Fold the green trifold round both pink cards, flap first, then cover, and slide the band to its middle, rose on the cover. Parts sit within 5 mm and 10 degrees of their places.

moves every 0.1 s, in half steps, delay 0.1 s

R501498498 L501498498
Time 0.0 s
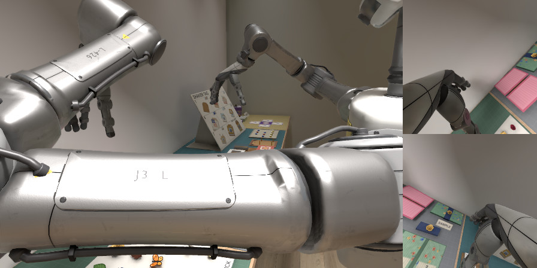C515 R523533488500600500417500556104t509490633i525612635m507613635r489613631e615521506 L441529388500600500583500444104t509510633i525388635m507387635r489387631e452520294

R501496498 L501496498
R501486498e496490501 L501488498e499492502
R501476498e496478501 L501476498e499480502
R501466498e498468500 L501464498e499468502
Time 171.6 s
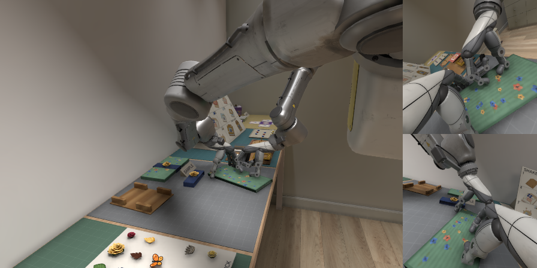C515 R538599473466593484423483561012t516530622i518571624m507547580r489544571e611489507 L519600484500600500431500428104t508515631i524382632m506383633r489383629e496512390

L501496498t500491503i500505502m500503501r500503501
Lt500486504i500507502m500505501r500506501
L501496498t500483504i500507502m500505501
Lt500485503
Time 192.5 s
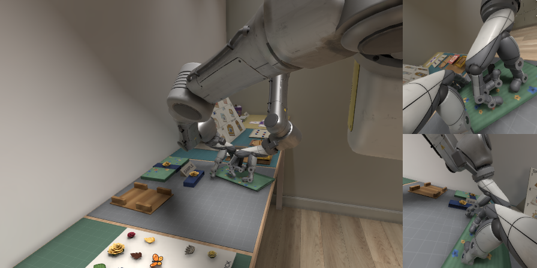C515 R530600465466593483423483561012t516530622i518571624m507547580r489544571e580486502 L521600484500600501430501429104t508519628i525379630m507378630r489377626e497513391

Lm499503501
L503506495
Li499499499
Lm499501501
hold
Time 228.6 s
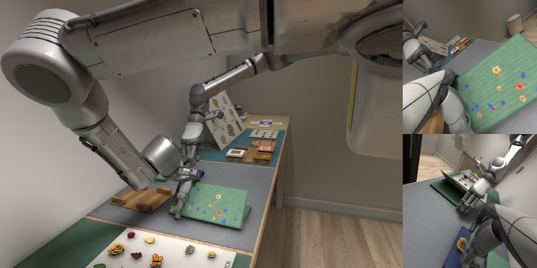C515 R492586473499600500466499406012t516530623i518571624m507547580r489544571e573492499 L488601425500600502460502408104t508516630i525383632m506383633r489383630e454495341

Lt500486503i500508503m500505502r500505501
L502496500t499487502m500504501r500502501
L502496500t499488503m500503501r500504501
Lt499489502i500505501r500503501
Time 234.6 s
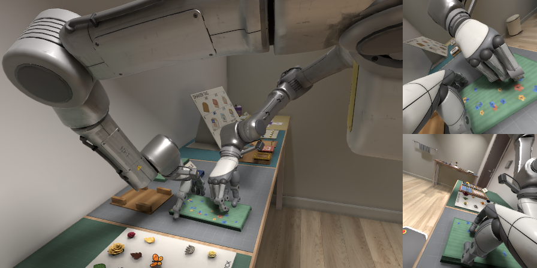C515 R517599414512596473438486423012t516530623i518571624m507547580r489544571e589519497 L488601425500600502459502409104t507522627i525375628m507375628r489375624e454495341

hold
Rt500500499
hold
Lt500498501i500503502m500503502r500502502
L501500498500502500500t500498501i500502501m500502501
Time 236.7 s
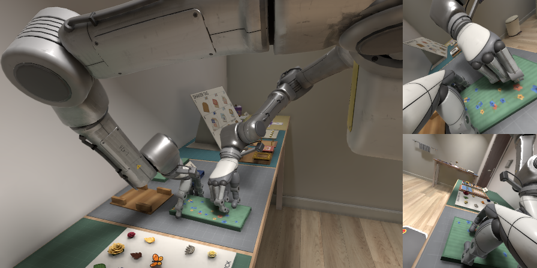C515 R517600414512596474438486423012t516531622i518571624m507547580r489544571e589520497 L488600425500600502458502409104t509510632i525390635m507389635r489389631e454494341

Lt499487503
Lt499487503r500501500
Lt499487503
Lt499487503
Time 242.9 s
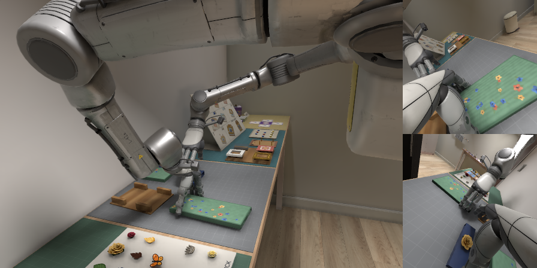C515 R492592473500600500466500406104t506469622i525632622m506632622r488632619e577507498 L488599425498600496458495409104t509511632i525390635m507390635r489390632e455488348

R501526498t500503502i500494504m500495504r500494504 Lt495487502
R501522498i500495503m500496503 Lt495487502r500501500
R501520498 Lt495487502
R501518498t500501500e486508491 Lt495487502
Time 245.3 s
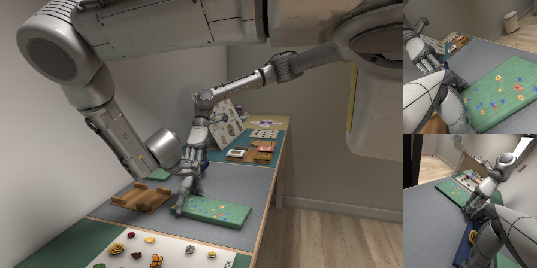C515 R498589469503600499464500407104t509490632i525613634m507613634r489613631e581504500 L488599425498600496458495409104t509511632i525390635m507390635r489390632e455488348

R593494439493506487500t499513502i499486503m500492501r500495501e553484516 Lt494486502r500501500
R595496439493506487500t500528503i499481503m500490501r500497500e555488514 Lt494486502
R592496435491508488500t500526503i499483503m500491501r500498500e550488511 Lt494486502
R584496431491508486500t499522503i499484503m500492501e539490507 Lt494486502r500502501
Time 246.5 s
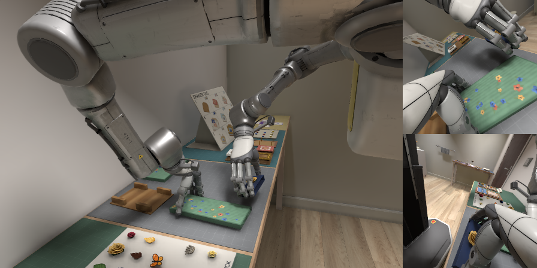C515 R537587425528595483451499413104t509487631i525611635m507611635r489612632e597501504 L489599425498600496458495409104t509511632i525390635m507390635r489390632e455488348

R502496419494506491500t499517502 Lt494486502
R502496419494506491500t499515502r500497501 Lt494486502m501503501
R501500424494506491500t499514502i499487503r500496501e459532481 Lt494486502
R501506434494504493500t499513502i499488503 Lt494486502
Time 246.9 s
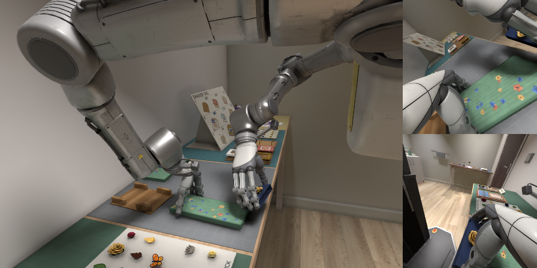C515 R538586408534592478447499415104t509488631i525611634m507612634r489612632e589508501 L488599425498600496458495409104t509511632i525390635m507390636r489389632e455488348

R498514455497502495500t499513502m499493501r500497501 Lt494487502m500503500
R498524476t499513502 Lt494487502
R498530492500502500500t499514502 L501500498t494487502
R498530499t499516503i499487503 Lt494486502
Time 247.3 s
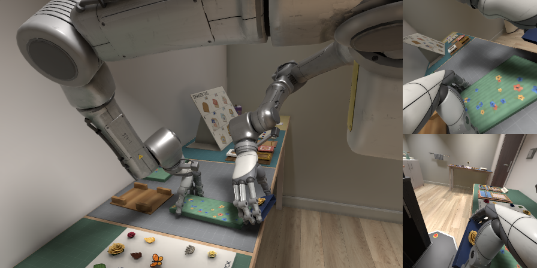C515 R538590400537590476446499416104t509488631i525611634m506611635r489612632e584514497 L488599425498600496458495409104t509511632i525390635m508390636r489389632e455488348

R496526501t499517503m500492501 Lt494486502
R498522500t499517503 Lt494486502
R500514500t499518503 Lt494486502
Rt499518503m500493501 Lt494487502
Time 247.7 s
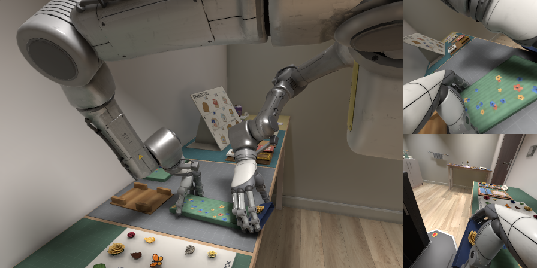C515 R537595400536590475445499416104t509487631i525611634m507611635r489612632e584518496 L488599425498600496458495409104t509511632i525389635m507390636r489389632e455488348

Rt499517502 Lt494487502
Rt499517502 Lt494487502
R500498498t499517502r500496501 Lt494487502
R495496497498502499500t499518503i498486503 Lt494486502
R491494498496504499500t499520503i498485503m500491501 Lt494486502
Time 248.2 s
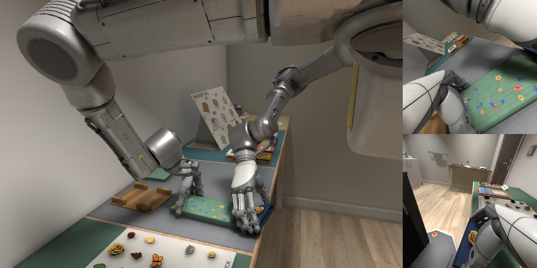C515 R537596400536590475445499417104t509488631i525612634m507612635r489612632e584518496 L488599425498600496458495409104t509511632i525389635m507390636r489389632e455488348

R490496500498504499500t499522503m500491500 Lt494486502
R492500502t499523503i499485503 Lt494487502
R492500502t499522503 Lt494487502
R492500502t499521503i499486503 Lt494487502
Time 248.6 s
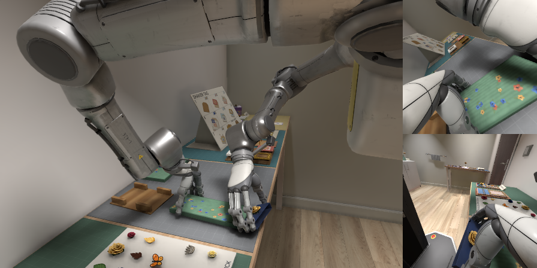C515 R534596401537589473443498418104t509488631i524611634m507611635r489612632e583518496 L488599425498600496458495409104t509511632i525389635m507390636r489389632e455488348

R494500501t499520503m500492501 Lt494487502
R498502500500500502500t499519503i499487503m500493501 Lt494486502m499503500
R501504498503500503500t499519503 Lt494486502
R503506497503500505500t499519502 Lt494487502
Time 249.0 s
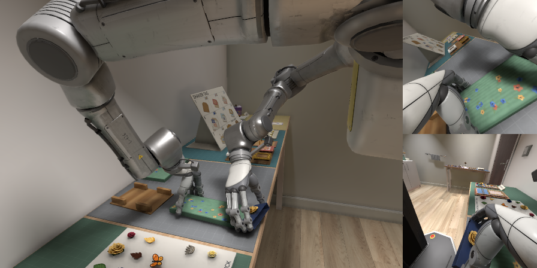C515 R533596401536589473443498418104t509488631i525612634m507611635r489612632e582518496 L488599425498600496458495409104t509511632i525389635m507390635r489389632e455488348

R503506497506500509500t499520503 Lt494487502
R503506497509500514500t499521503i499486503 Lt494487502
R505506497515500521500t498522503i499485503m500491501r501495501 Lt494487502
R507506494519502528500t498522503 Lt494486502
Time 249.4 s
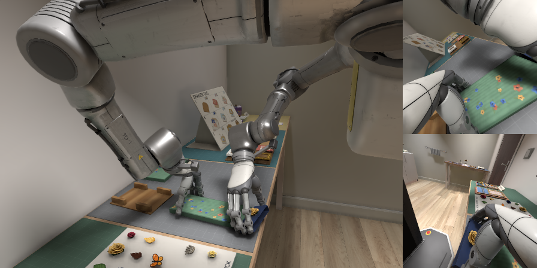C515 R533597401530592477443498418104t509488631i525612634m507611635r489612632e585520496 L488599425498600496458495409104t509511632i525389635m507390635r489389632e455488348

R507506494519502530500t498522503 Lt494487502
R507506494519502530500t498522502m500492500r500495501 Lt494487502m500504501
R505506497516500523500t499522502 Lt494487502
R504504499512500516500t498521502 L501500498502500500500t494487502
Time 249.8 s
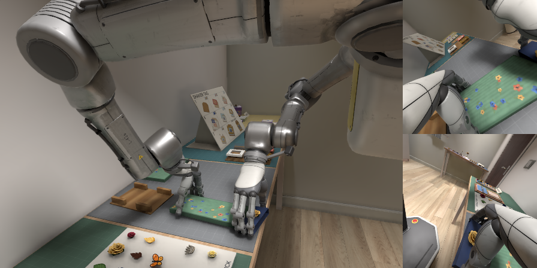C515 R534599401508599491443497418104t509488631i525612634m507611635r489612632e595530493 L489599425498600496458495409104t509511632i525389635m507390636r489389632e455488348

R502504501509500510500t498521503 L501504496505502497500t494487502
R501504504508498506500t498520503 L499506494509500494500t494487502
R501502506507496504500t498520503i499486503 L497504495507500496500t494486502
R499500506505496503500t499521503 L499502496504500499500t494486502
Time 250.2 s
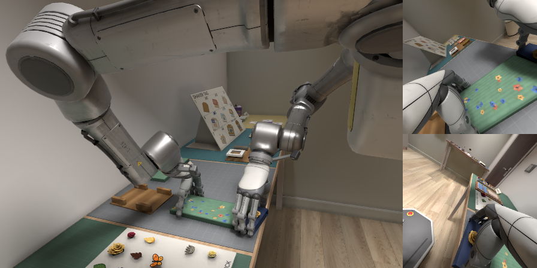C515 R533600402501600498444499417104t509488631i525611634m507611634r489612632e600534492 L489600425501600501458501409104t509511632i525389635m507390636r489389632e454493343

R497500507502494501500t499520503i499487503 Lt494487502
R496500507500492502500t499519503i498488503 Lt493487501r500502501
R494498508500490500500t499519502i498488502 Lt493487501m501504500
R494498508500488500500t499519502m499493500 Lt493487501
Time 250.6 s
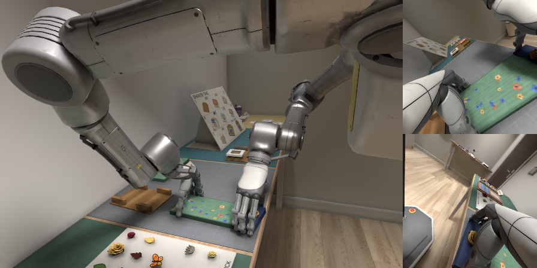C515 R533601404500600499448499414104t509488631i525612634m507611634r489612632e598532493 L488600425501600502458502409104t509510632i524389635m507390636r489389632e454494341

R493498506500488500500t499519503 Lt493488501
R491498504500490500500t498518503m500492501 Lt493488502
R488498503502492500500t498516502i500489503m500493501 Lt493488502i501505502
R486500501t498516503r500496501 Lt493487502
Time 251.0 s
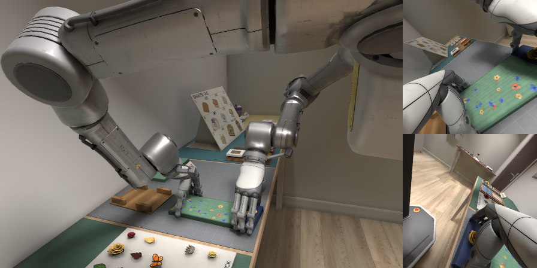C515 R532600405500600499454499411104t509488631i524611634m507611634r489611632e594528494 L488600425500600502459502409104t509511632i524389635m507390636r489390633e454494341

Rt498515502i500490502m500494500 Lt493485502m500502500r500498499
R492498500500496502500t498515502r500497501 Lt493484502r500498499
Rt499515502 Lt493484502
Rt498514502i499491502m499495501 Lt493484502
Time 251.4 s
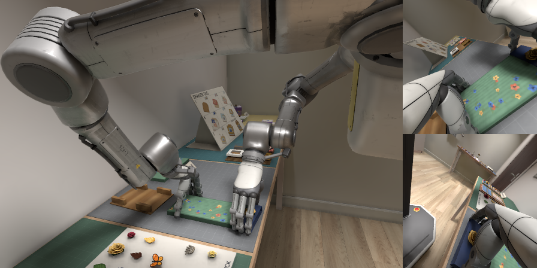C515 R531600405500600499455499411104t509488631i525611634m507611634r489611632e593527495 L488600425500600502458501409104t509512632i524390635m506391636r489389632e454494341

R496500499t498512502r500498500 Lt493485502
R500500498500498500500t498511502m499495501 Lt492486502m501502501
R503500497500500500500t499511502i499492503 Lt492486502
R506498499t499512502 Lt492485502
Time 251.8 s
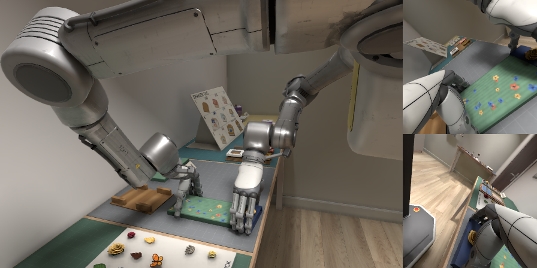C515 R531601405500600499454499411104t509487631i525612634m507611634r489611632e593527495 L488600425500600501458501409104t509511632i524389635m507390636r489389632e454494341

R508498498500500500500t499512502i500491502 Lt492485502
R506500499t499524503i499484503m500492501r500496501 Lt492486502m500503500
R504500501502500500500t500538502i499476503m500487500r500493501 Lt492487502
Rt500542501i499474503m500486500 Lt492487501m500504500
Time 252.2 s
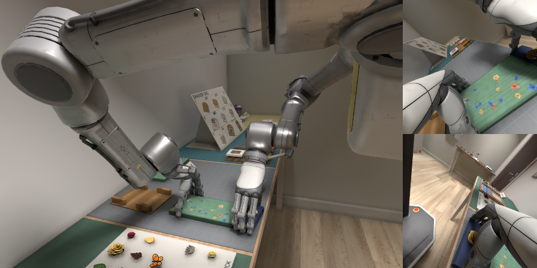C515 R532601405500600499453499412104t509488631i525612634m507612634r489612632e595528494 L488600425501600501458502409104t509510632i525388635m507389636r489389632e454494341

R502498500t499537502i499476504m500487501 Lt492487501
Rt499529502i499481503m500489501 Lt492487501
Rt498523502i499484503m499491501r500494501 L501500498t492488502i501506502
Rt498516502i499487503m499492501r500495501 Lt492488501r500501500
R504498499t498513502i499489503m500493501 Lt492488502
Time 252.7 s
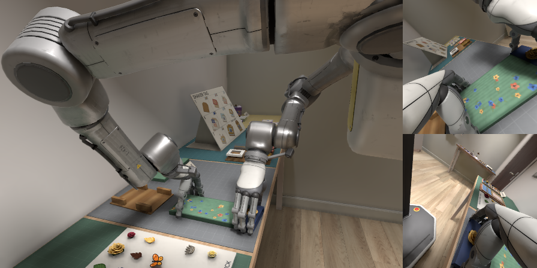C515 R532601405500600499453499412104t509490632i525612634m507612634r489612632e595528495 L488600425501600501458502409104t509510633i525388635m507389636r489388632e454494341

Rt498516502i499487503 L502500500t492488502
R506498501t498529502i499480504m500489501r500493502 Lt492487502
R506498501502500500500t499534502i499477504m500487501r500492502 L502500500t492487501
R506498501t498524502i499482504m500489501r500493502 Lt492487501
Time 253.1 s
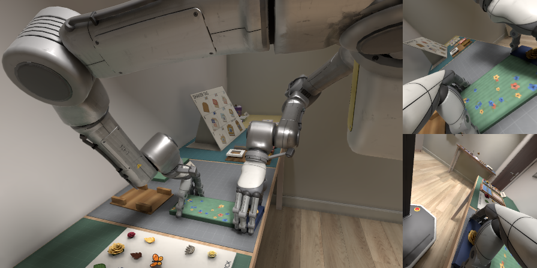C515 R533600406500600499453500412104t509490632i525613634m507613634r489613632e596528495 L488600425501600501458501409104t509510633i526388635m507389636r489389632e454494341

R506498501t497514501i499487503m500492501r500494501 L502500500t492487501
Rt497508500i500489502m500493500r500496501 Lt492487502
Rt497504499i500490502r500497501 Lt492488502i500506502r500501500
Rt497500499i500491503m500494501 L500500500t492487502
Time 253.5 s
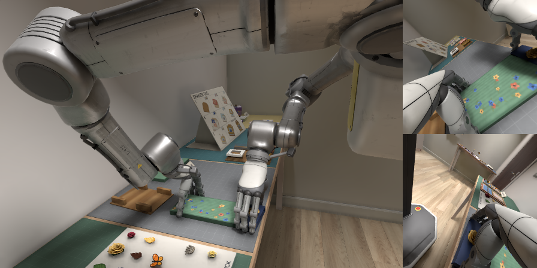C515 R534600406500600500453500412104t509490632i525613633m507613634r489613632e596527495 L489600425501600501458502409104t509510633i526388635m507389636r489389632e454494341

Rt497504500i499490503m500494501 Lt492487502
Rt498520502i499484503m500491501r500496500 Lt492487502
R502498500500498500500t499537502i499476503m500488500r500495501 L501502498502502500500t492487501r500501500
R502498501500494500500t499531502i499478503r500495501 Lt492487501
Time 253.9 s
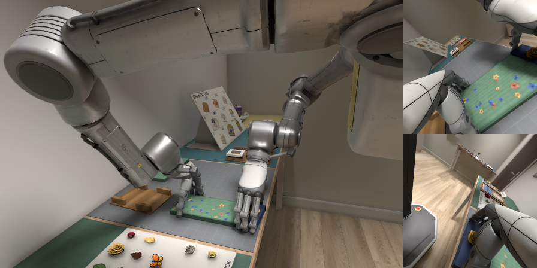C515 R534600406500600500453500412104t509489631i525612634m507611635r489612632e596527495 L489600426501600501459502409104t509510633i525388635m507389636r489389632e454494342

R500498502502492500500t498526503i499480504m499489501 L500500498t492487501
R500498502502492500500t498521502i499483503m499490501 L500500500t492487502
R500498502500494500500t498518502i499485503m499491501r500495501 Lt492488502r500502500
R500500502500494500500t498515502i499486503m500492501r500496501 Lt492487502
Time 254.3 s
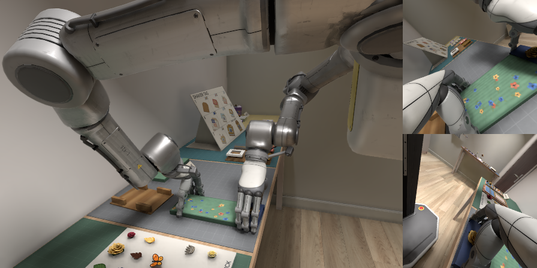C515 R534600407500600500458501409104t509489632i525612634m507612634r489612632e594525496 L489600426501600502458502409104t509510632i525388635m507389636r489389631e454495341

R500500502500494500500t497513501i499487503 Lt492487502
R499498502500494500500t497512501i499488503m500493501 Lt492487501
R497498503t497515502i499486503m500492501 Lt492487501r500502500
R497498503502496500500t498528502i499478504m500488501r500494501 Lt492487501
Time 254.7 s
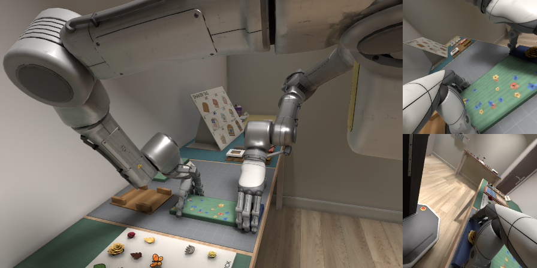C515 R534600407500600500461500408104t509489632i525613634m507612635r489612632e593523497 L488600426501600502458502409104t509510632i525388635m507389636r489390631e454494341

Rt498535502i499474504m499485501r500492501 Lt492487502
Rt498536501 Lt491488502i500506502r501503501
Rt498536501 Lt491487502
Rt498532501i499476503m500487500 Lt491487501
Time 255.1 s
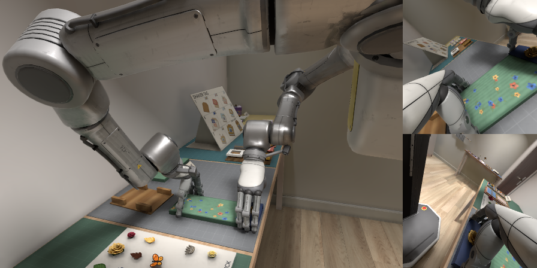C515 R534600408501600500462500407104t509490632i525612634m507612635r489612632e592522497 L488600426501600502459502409104t509511632i524388635m507390636r489391631e454495341

Rt498532501m500486500 Lt491486501r500501500
R496498499499500496500t497528501i499478503m499487500r500493502 Lt491487501
R494496499496502491500t497518501i499483504m499489501r500494501 Lt491487501
R492494500494502483500t496510500i499487503m499492501r500496501 Lt491488501r501502501
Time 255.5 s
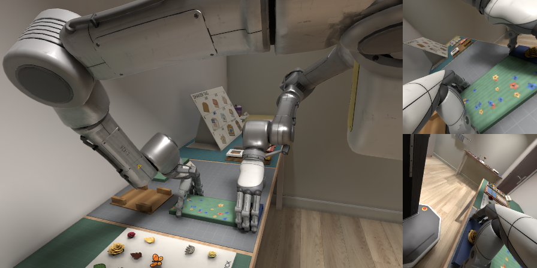C515 R534600408503600499462500408104t509491632i525612634m507613634r489613632e591521497 L488600426501600502458502409104t509510632i524388635m507390636r489390631e454495341

R492496500491502479500t496505499i499489503m499493501 Lt491488501r501503501
R490496502491500479500t496502499i499490503m499494501r500497501e441448502 Lt491488501r501503501
R490494502491500479500t496500499i500492502e442450499 Lt491488501r500502500
R493496504494498485500t496512501i499487503m500493501r500497501 Lt491488501
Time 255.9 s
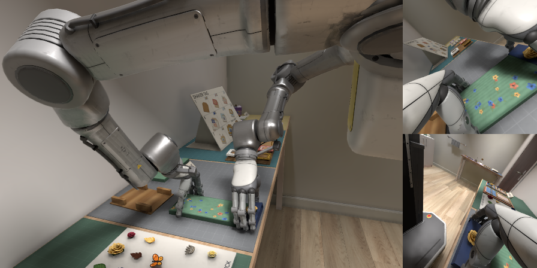C515 R533599408517598493461500408104t509488631i525612634m507612635r489612632e583514497 L488600426501600502458502409104t509510632i524388635m507389636r489390632e454495341

R494496501498498492500t497529503i499480504m499489501r500495501 Lt491488501i501506502
R496498501501498496500t498534502i498478503m499488500 Lt491488501
R496498501t497529502i498479503m499488500 Lt491488501r500503501
Rt498538502i498474504m499486501r500493501 Lt491488501
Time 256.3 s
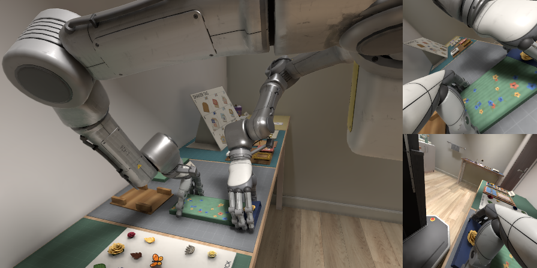C515 R532599408523597491462500408104t509488631i525612634m507612634r489612632e577509497 L488600426501600502458502409104t509510632i525388635m507389636r489390631e454495341

Rt498532502i499477504m499487501r500493501 Lt491488501
Rt498538502i498474504m499485501 Lt491488501r500502501
Rt498540502i498472504r500492502 Lt491488501
R500498498502498501500t498540501m499484501 Lt491488501
